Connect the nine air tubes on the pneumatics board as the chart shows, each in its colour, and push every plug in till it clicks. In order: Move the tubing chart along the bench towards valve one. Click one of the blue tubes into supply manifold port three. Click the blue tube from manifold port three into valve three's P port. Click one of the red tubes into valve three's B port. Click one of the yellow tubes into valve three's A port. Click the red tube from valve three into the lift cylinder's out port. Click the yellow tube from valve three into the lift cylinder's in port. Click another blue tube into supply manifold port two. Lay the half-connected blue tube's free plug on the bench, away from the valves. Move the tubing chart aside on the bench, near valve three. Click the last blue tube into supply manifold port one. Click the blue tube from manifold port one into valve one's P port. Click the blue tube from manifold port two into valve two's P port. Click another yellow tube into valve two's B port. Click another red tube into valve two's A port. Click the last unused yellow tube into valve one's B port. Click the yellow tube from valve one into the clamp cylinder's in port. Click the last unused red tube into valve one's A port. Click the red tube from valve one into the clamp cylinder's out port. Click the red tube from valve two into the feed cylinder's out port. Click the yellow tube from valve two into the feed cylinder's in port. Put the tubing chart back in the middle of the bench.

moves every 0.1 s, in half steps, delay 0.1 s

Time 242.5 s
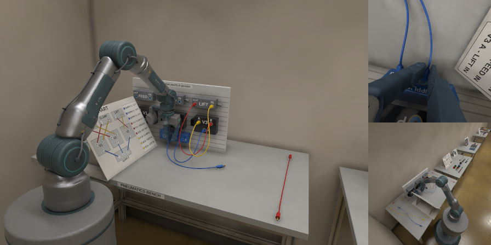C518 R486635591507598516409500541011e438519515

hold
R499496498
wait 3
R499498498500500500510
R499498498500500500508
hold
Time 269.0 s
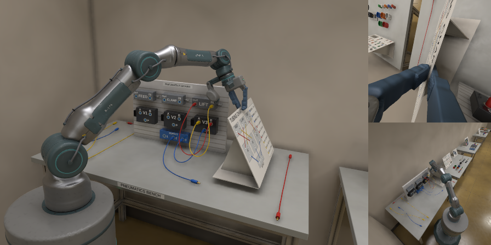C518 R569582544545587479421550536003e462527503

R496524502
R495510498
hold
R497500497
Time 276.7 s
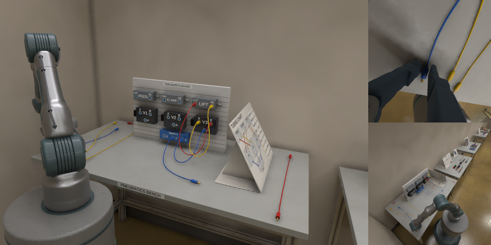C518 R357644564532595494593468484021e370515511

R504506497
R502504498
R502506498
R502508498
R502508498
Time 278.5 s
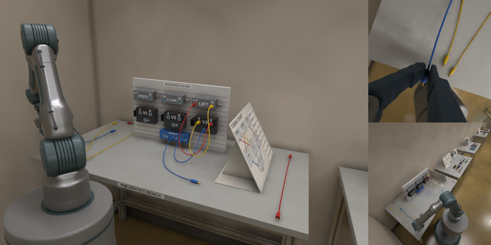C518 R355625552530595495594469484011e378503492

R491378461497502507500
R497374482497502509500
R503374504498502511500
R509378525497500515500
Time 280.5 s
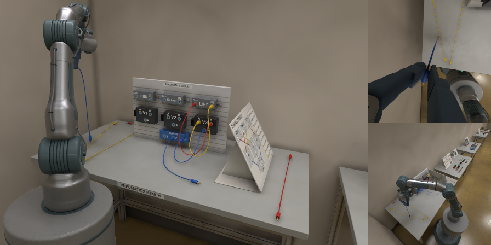C518 R369541589481598500578514440011e395503500

R522468536505522506500
R524470533507524507500
R525470532505524509500
R525470529506524506500
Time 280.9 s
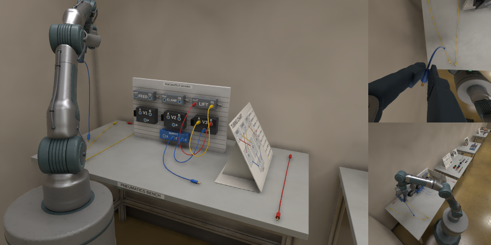C518 R375534599476597507564521426011e398507508

R526472528505524504500
R527472524505524504500
R529474521505526504500
R530476517505526503500
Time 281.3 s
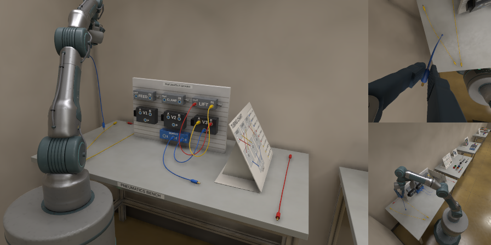C518 R380528605475596515548526416011e400509512

R529478514505526503500
R531480510505528503500
R533482504504528502500
R532484496504528501500
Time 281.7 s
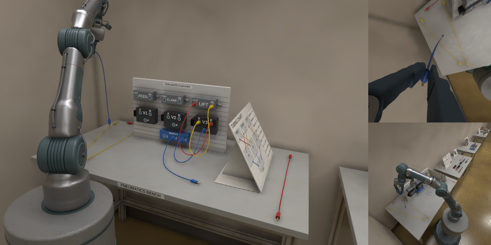C518 R387524609476594523529529409011e402509512

R532488492504528501500
R533494486502528501500
R533498483502530500500
R530502479500530500500
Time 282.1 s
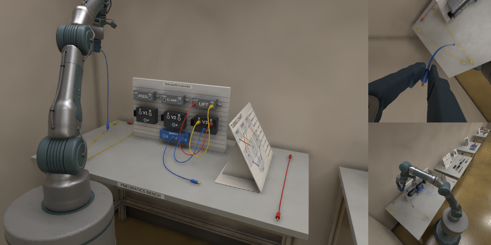C518 R394523608481594529509531405011e403505504

R531502475500528500500
R531506474500528500500
R532510470500530498500
R530512466498530498500
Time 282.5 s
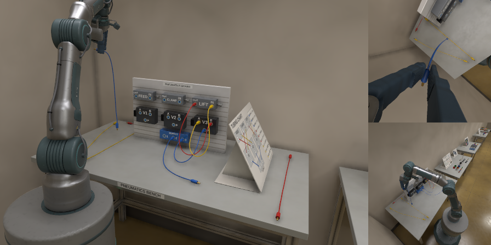C518 R399524604486594532490531406011e403502497

R530516466498530500500
R531522466496532501500
R534526461496534499500
R536530460496536499500
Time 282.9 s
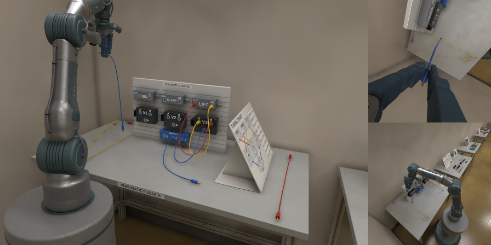C518 R406528597494594533468530410011e403498487

R539536457494540502500
R543548455493544503500
R545558454490546503500
R548564457491546504500
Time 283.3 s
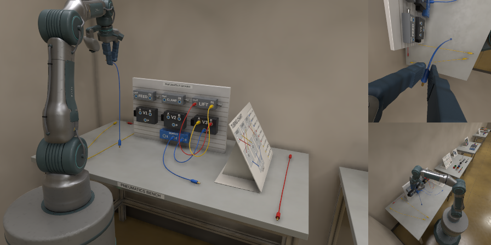C518 R416539587503596529438525425011e403496476

R549568461491546505500
R549574464492546506500
R548578469492546506500
R551582479493544507500
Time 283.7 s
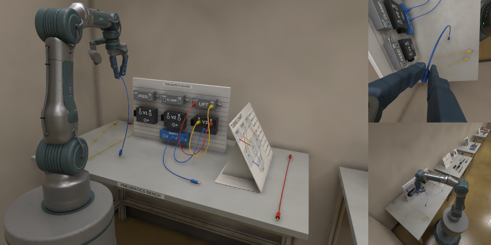C518 R426555579507598521415517451011e404496474

R553584483493542508500
R551588488494542508500
R551590492497540509500
R552594499498538508500
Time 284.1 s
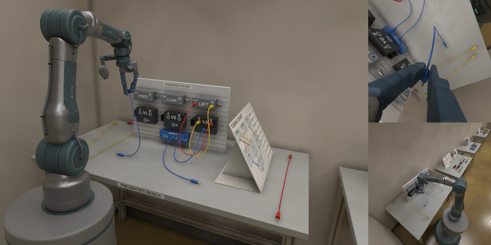C518 R438575577506599513402509480011e408497480

R552594503499538506500
R553596509499536506500
R554596513500534506500
R555598515500532504500
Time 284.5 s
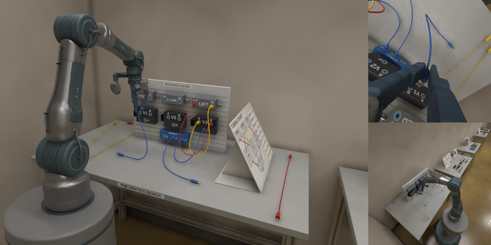C518 R449597579503599511400503508011e415501491

R556600517500530502500
R555600521502528502500
R555598524502526500500
R551588522502522499500
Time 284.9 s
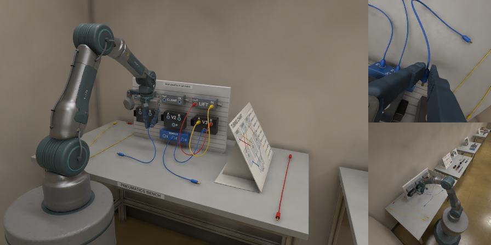C518 R462619583503600509405500531011e425509505

R542576523501516497500
R530552527501510497500
R520532526
R510514517
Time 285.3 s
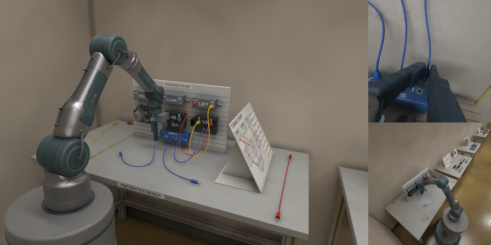C518 R470634589504600509409500541011e431517515

R503502505502500499500
hold
hold
hold
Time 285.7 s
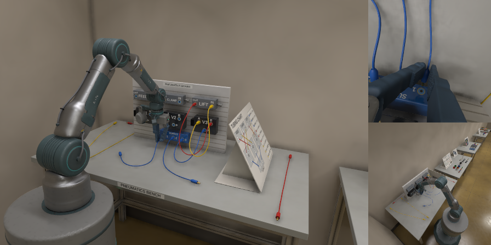C518 R471636590505599509409500541011e431517516

hold
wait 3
R497496499
hold
hold
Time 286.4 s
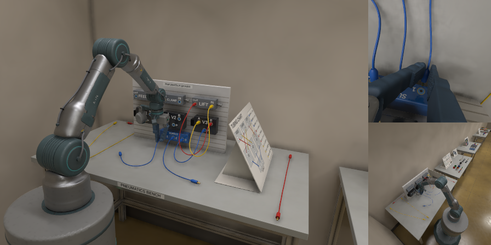C518 R471636590505599509409500541011e431517516

hold
R502498508
R505496515502498499500
R505496515
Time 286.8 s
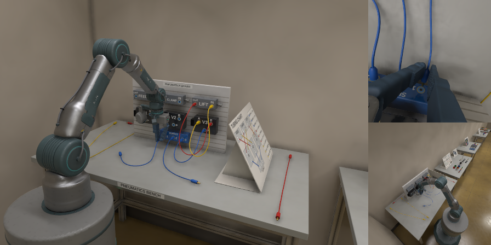C518 R471636592505599510409500541011e432518517

R505496511
R503498507
R502498505
R502496505
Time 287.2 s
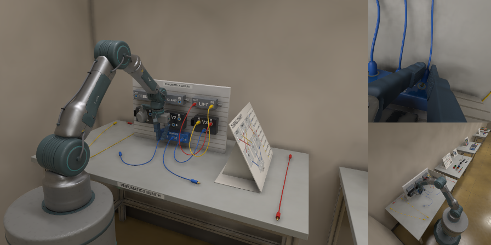C518 R472635594505599510409500540011e432519518

R502496504
hold
hold
hold
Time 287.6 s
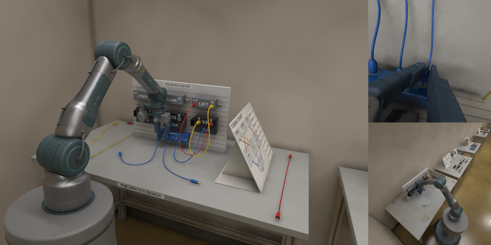C518 R473635595505599510409500541011e432519518

R499496503504500498500
R501494506507500497500
R501492508509500496500
R502492510509498496500
R504492509507498497500
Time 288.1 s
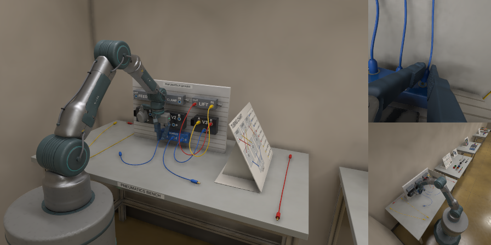C518 R473635596507599514409500541011e432518517

hold
R502496505504500498500
hold
hold
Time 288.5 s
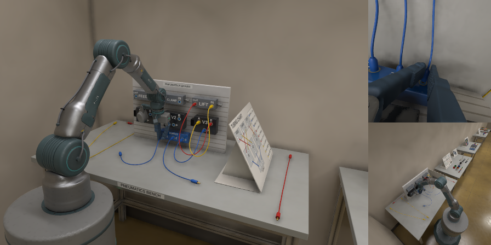C518 R473635596507598516409500541011e432518517

R499498498500500500500
hold
hold
hold
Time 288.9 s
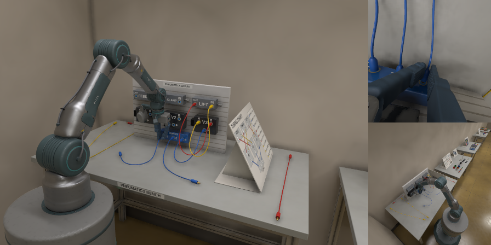C518 R473635596507599515409500541011e432518517

R499496498
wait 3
R499496498500500500508
hold
hold
R499498498
R499500498504500498500
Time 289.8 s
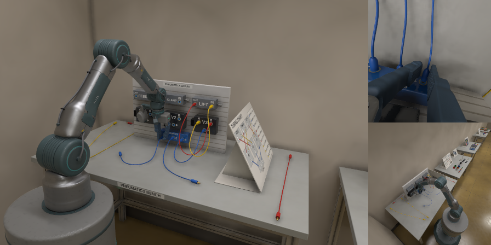C518 R473635596507599515409500541019e432518517

R500508504513500494500
R499512507518500492500
R500512504516500493500
R500510500513502494500
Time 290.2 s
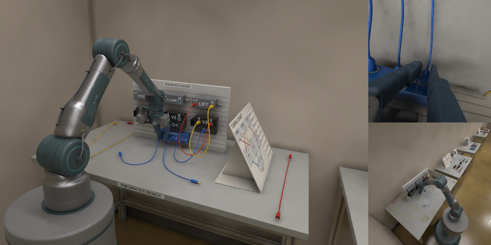C518 R473637597511596524409500541019e431517515

R499506498507502497500
R499500498504500498500
hold
hold
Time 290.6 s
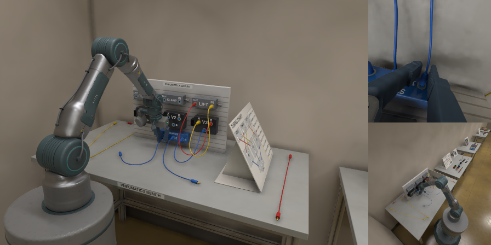C518 R473639597513595529409500541019e431516515

R499498498500500500482
hold
hold
R500496500
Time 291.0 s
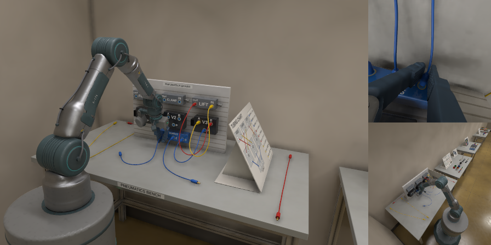C518 R474639597513595529409500542011e431516515

hold
R498494501496500502500
R498494501491498504500
R501494502491498504500
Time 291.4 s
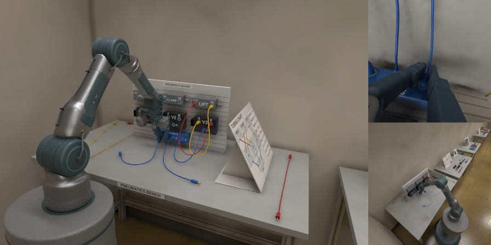C518 R474638597511596525409500542010e431517516

R500494504
R502496508
R503496512
R504496514
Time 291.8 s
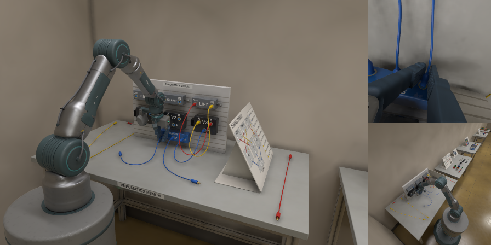C518 R474638597510597523409500542010e432518517

R505496515
R506496517
R504496514
hold
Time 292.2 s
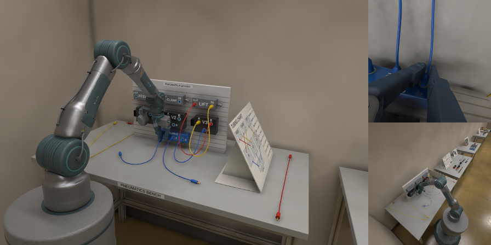C518 R475638598510597523409500542010e432519517

hold
R502494510
R500494504
R499494503
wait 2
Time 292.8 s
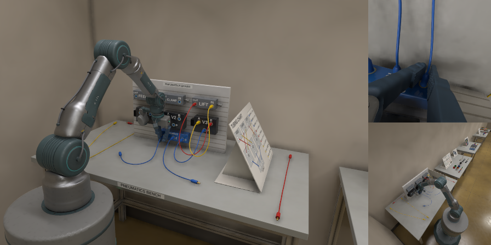C518 R475638598510597523409500542010e432519517

R497494499
R497494497
hold
R497494497500500500510
hold
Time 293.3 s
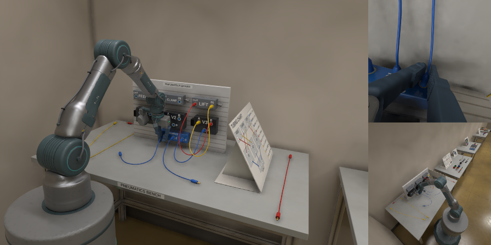C518 R475638598510597523409500542010e432518517

hold
hold
R498494496
R494474492
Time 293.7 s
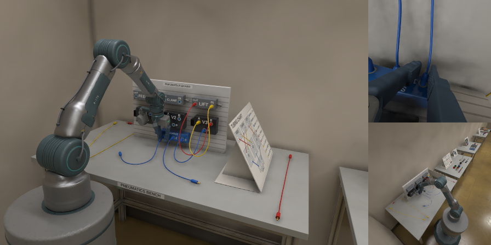C518 R474638598510597523409500541020e432518517

R491450484500498500500
R483428473499494503500
R475414465499486507500
R464410453497476512500
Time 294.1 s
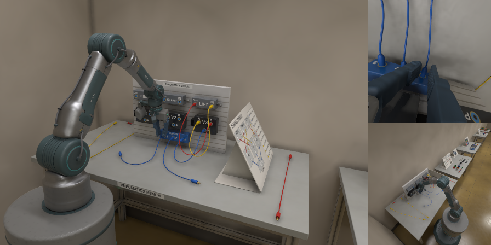C518 R471626594508597523408499538020e429513511

R455416443492468518500
R450424437490462520500
R448432434487460520500
R442442431486458519500
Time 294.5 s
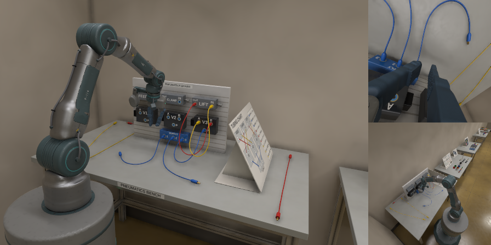C518 R460607580489598517402487511020e423504495

R440450430485456520500
R437460426485456519500
R435470425486456516500
R438486430485460513500
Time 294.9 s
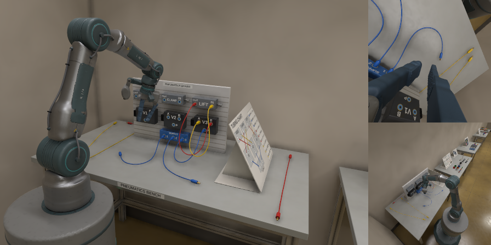C518 R449599566475597503404476485020e420501490

R445504443486466512500
R462524464490478508500
R479532481494488505500
R490522492
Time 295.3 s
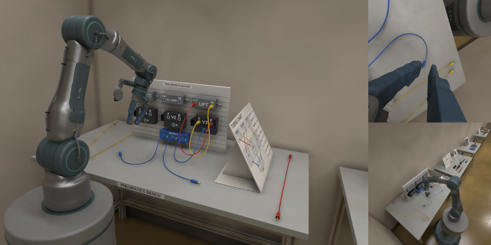C518 R438603556470595489411468467020e417500488

R495506496
hold
hold
hold
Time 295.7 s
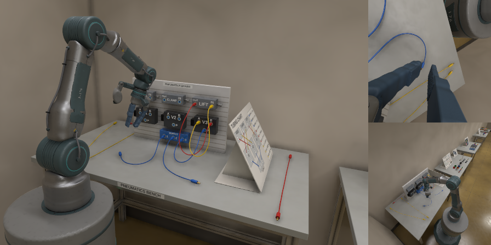C518 R438604555469594489412467467020e417500489

R492522510500502500500
R484546520500504500500
R475570529500506500500
R468582531500510500500
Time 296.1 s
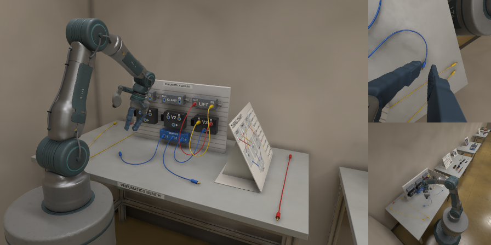C518 R436611559469594489411467468020e418501492

R464588526501510498500
R467584517501508498500
R474568505502506499500
R482548497
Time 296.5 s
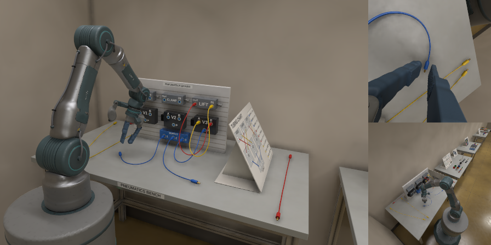C518 R428631564469595491409468475020e421507505

R491522495
hold
R499498498
hold
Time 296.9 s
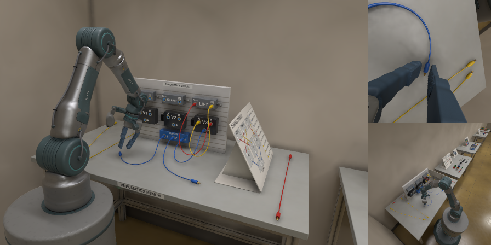C518 R427635564469595492409468475020e421508506

hold
hold
R497508497
R492518498
R488528497
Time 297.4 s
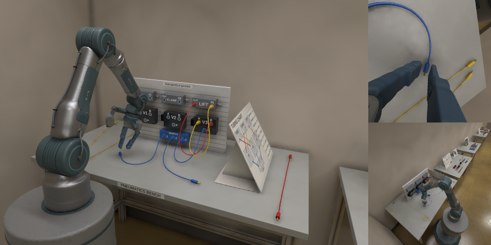C518 R427635564469595492409468475020e421508506

R485530496499498502500
R486528496
R488522497
R490514497
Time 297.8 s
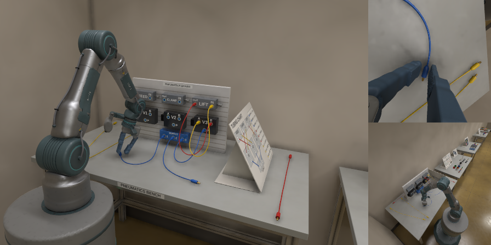C518 R424643563468594491409467474020e421511511

R493508496
R497506497
R501506498
R502504499
